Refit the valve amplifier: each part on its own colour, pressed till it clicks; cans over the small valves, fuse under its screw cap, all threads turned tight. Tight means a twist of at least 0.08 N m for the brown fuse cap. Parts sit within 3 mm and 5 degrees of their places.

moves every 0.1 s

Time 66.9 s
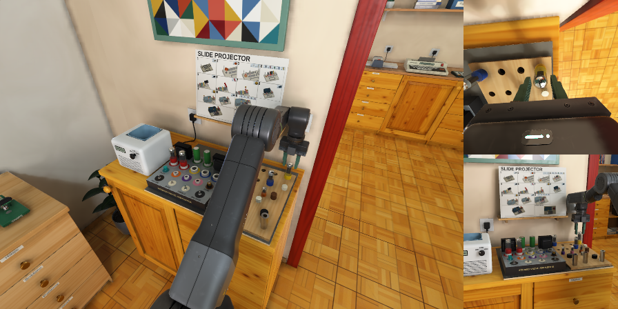C536 R563653437500600500589500454040e513566365

R499522499
R499516498
R500510498
R500503499
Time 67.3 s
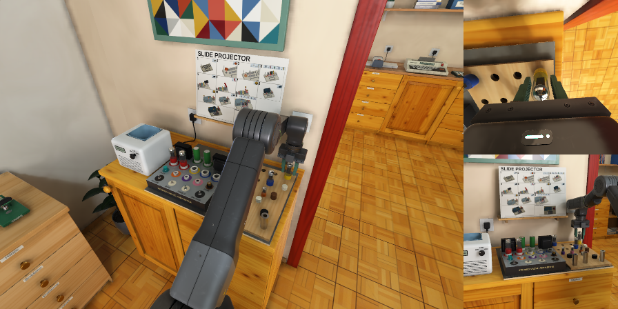C536 R563662437500600500589500454040e514568366

hold
hold
R499499499500500500460
hold
hold
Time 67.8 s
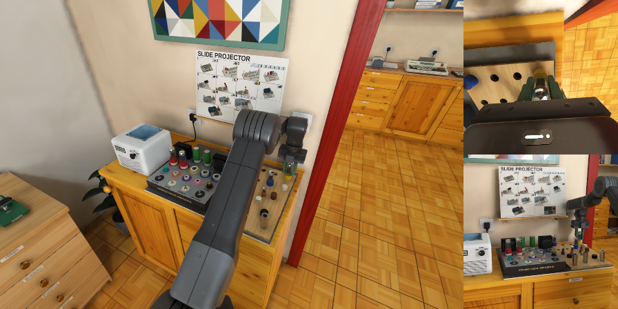C536 R563663437500600500589500454028e514569366

hold
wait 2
R500494499
R499485499
R497473498
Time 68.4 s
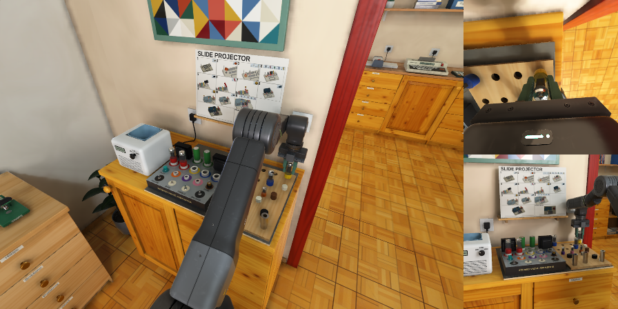C536 R563660437500600500589500454028e513568366

R493462499
R484458499
R472457499
R462461499
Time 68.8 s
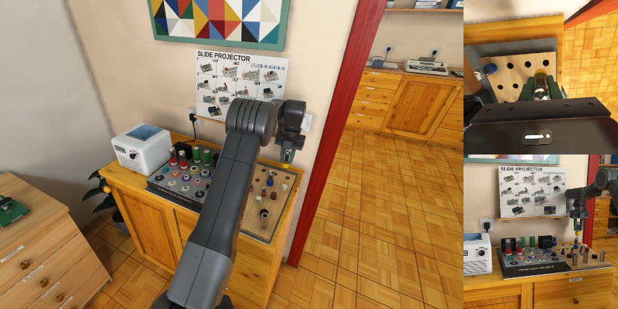C536 R556643437500600500589500454028e508559362

R456467500
R452475500
R448480500
R447484500
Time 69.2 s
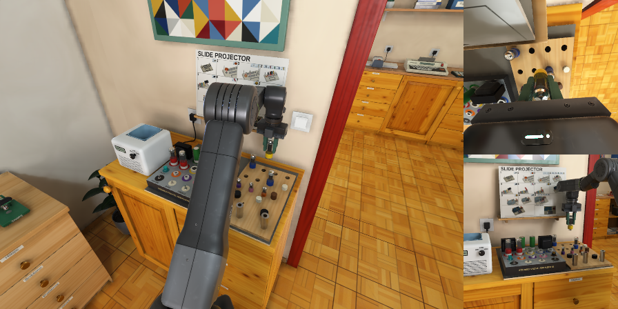C536 R535632438500600500589500454028e497549357

R446486500
R446487499
R446487499
R446488500
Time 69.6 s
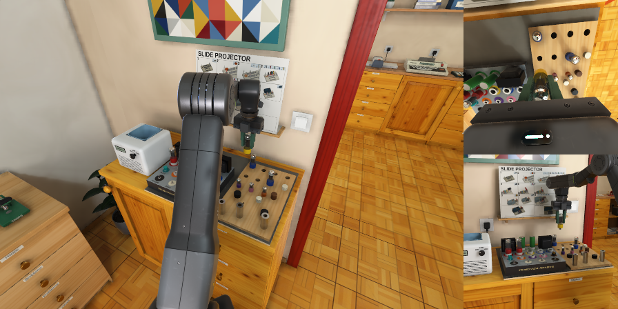C536 R515627438500600500589500454028e485543353

R446488500
R446487500
R446487500
R446490500
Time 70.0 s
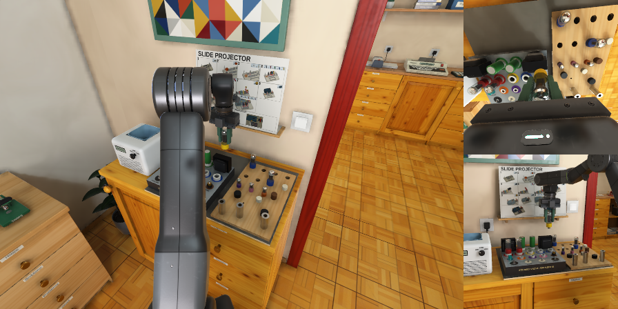C536 R492622439500600500589500454028e475540350

R446494500
R447501500
R449511499500500500500
R457523499
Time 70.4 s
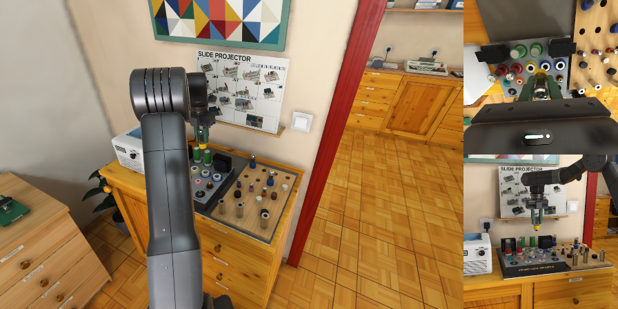C536 R466623440500600500589500454028e465540350

R470534500
R483536500
R493530499
R498518498
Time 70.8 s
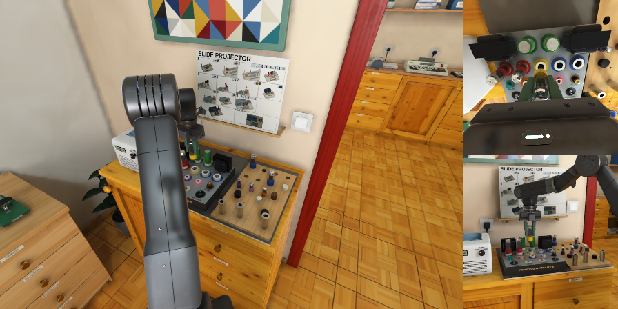C536 R457637440500600500589500454028e460544353

R500507498
hold
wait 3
R501499499
hold
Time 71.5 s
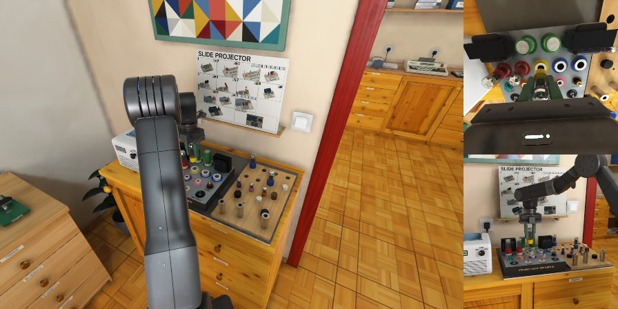C536 R457639440500600500589500454028e460545354

hold
hold
R500504499
R500510499
R500514499
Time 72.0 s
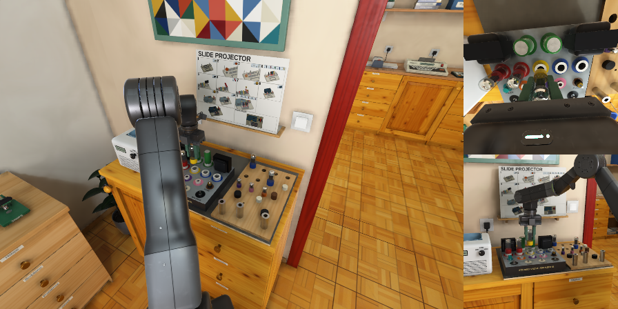C536 R457642440500600500589500454028e460546355

R500515499
R500512499
R500508499
R500506499
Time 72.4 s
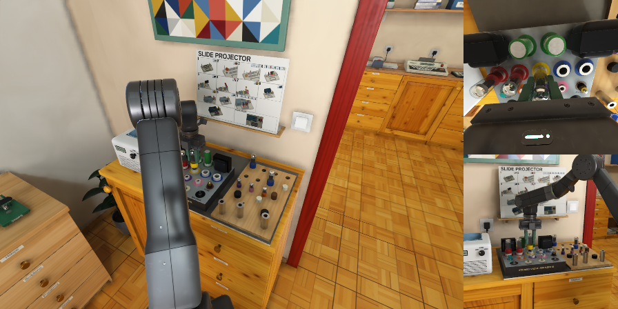C536 R457647440500600500589500454028e459547356

R500506499
R500506499
R500508499
R500510499
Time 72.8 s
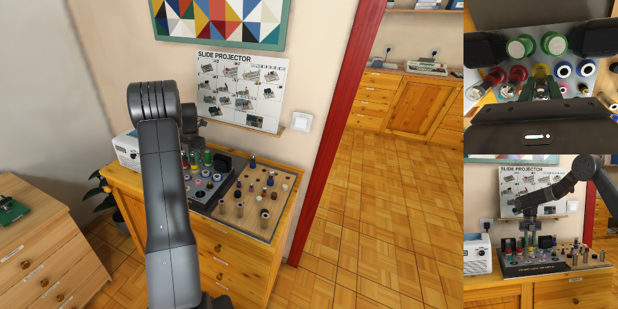C536 R457649440500600500589500454028e459548358

R500511500
R500513500
R500514500
R500512500
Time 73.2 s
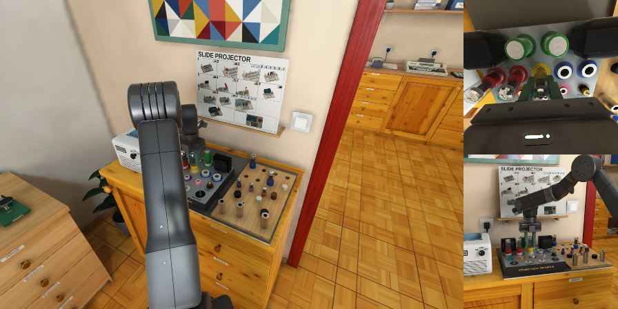C535 R457650441500600500589500454028e459549359

hold
hold
R500505500
R500500499
R500498499
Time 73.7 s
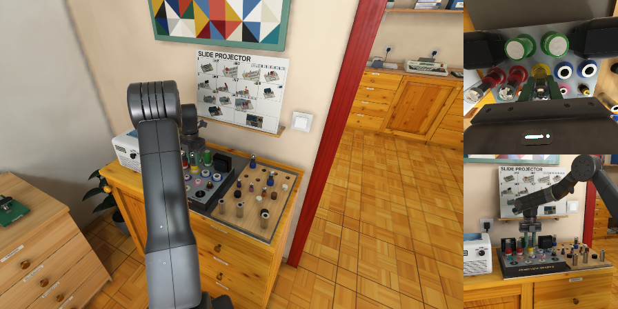C536 R457650440500600500589500454028e459548358

hold
hold
R500498499500500500512
hold
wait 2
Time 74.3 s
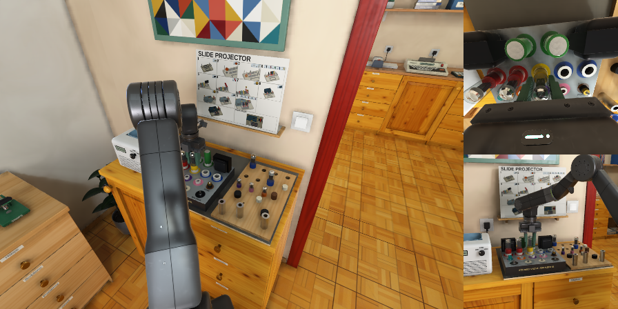C536 R457650440500600500589500454032e459548357

hold
R500500499
R500494499
R500483499
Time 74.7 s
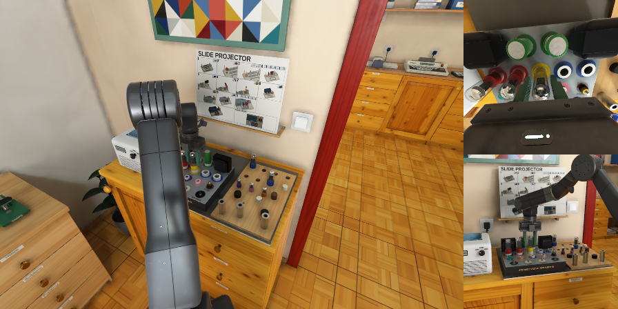C536 R457648440500600500589500454040e459548357

R501469499
R502459499
R509456502501500500500
R521461505501500499500
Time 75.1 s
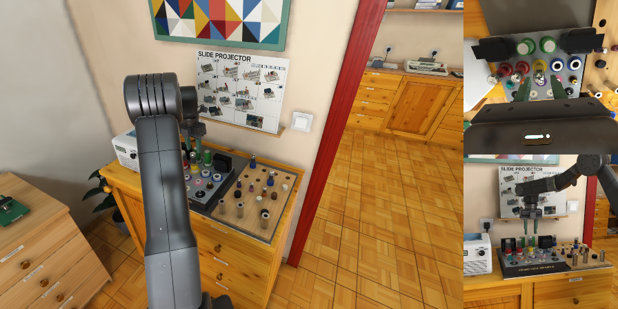C536 R460631441500600501589500454040e461543353

R534472508503500498500
R543487512505500497500
R548498514508500496500
R550505514510500495500
